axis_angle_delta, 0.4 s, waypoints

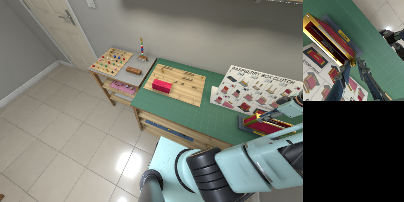R 454 -349 159, 0 0 -100, -89 46 0, 22. Base. Camera -18 163 720, 48 21 -85, 40 -91 0

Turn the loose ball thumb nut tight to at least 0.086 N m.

position: -0.1 0.0 0.0; rotation: 0.00 0.00 1.00 53.7
base: 0.0 0.0 0.0
